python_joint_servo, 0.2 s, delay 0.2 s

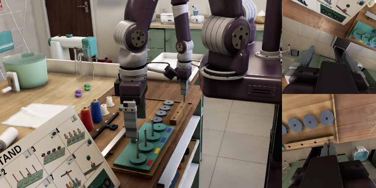R joints 25 42 37 110 -2 -9 -23, 296 -297 89, -1 1 -100, 1 -100 -1, 7. L joints 51 8 28 119 1 25 -41, 244 411 283, 0 -1 -100, 18 -98 1, 94. Torso joints 908. Base. Camera -40 1059 650, 35 -86 -38, -93 -36 -4
right.servo_j([0.437, 0.731, 0.647, 1.923, -0.036, -0.153, -0.408])
right.gripper.move(0.007)
left.servo_j([0.886, 0.135, 0.487, 2.079, 0.012, 0.445, -0.716])
left.gripper.move(0.094)
torso.move(0.908)
base.move(0.000, 0.000, 0.000)

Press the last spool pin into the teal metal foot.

right.servo_j([0.439, 0.645, 0.626, 1.987, -0.052, -0.107, -0.394])
right.gripper.move(0.000)
